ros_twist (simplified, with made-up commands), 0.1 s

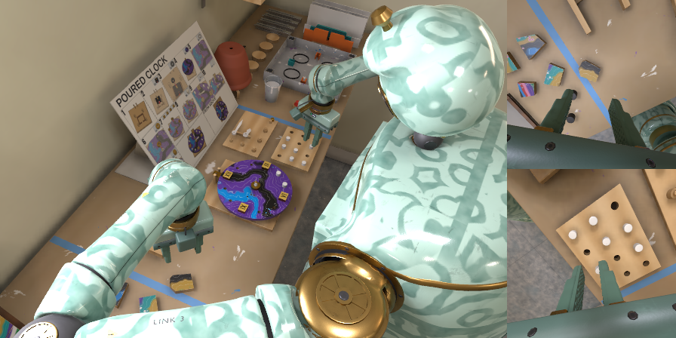R 332 -361 72, 0 0 -100, 98 -17 0, 21. L 364 172 157, 1 0 -100, -56 -83 -1, 50. Base. Camera 79 463 867, 31 -59 -75, -84 -54 9

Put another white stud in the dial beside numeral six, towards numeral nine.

right_twist: {linear: {x: 0.005, y: -0.055, z: -0.079}, angular: {x: 0.03, y: 0.03, z: 0.01}}
right_gripper: {position: 0.021}
left_twist: {linear: {x: 0.000, y: 0.000, z: 0.000}, angular: {x: 0.00, y: 0.00, z: 0.00}}
left_gripper: {position: 0.050}
cmd_vel: {linear: {x: 0.000, y: 0.000}, angular: {z: 0.00}}
